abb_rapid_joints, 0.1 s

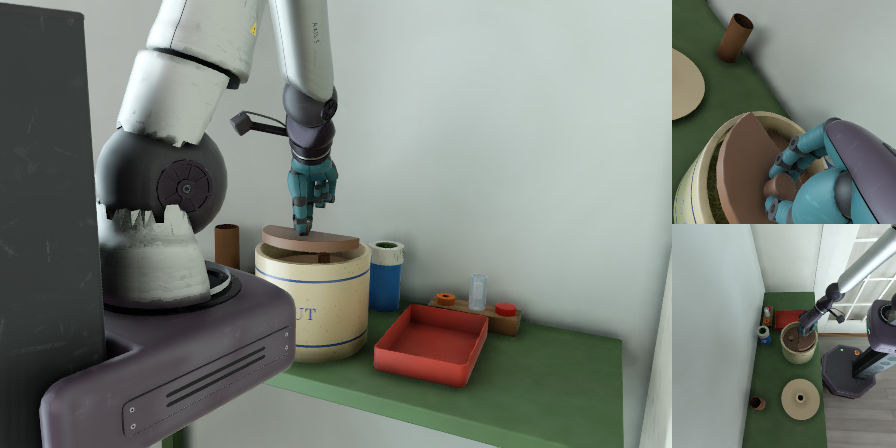R joints 19 19 37 124 19 6 -40, 458 158 220, 0 0 -100, 81 58 0, 14, tips 15 33 124, 24 61 126, 6 62 125, -10 42 56, -22 42 51. Torso joints 800. Base. Camera -278 -438 445, 79 57 -23, 59 -81 3
MoveAbsJ [18.7,19.4,36.8,123.7,18.6,6.3,-40.3], vmax, fine, tool0;
g_MoveTo 13.8;
Set_thumb [14.9,32.6,124.1];
Set_index [23.6,61.2,125.6];
Set_middle [6.2,61.6,125.3];
Set_ring [-10.0,42.1,56.1];
Set_little [-22.0,42.3,51.0];
Set_torso [799.7];
Set_base [0.0,0.0,0.0];

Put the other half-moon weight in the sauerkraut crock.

MoveAbsJ [18.3,19.2,36.8,125.0,18.7,3.2,-40.1], vmax, fine, tool0;
g_MoveTo 0.0;
Set_thumb [16.4,51.7,117.2];
Set_index [21.7,50.3,122.2];
Set_middle [5.3,51.6,120.3];
Set_ring [-10.0,42.6,56.1];
Set_little [-21.7,42.3,50.8];
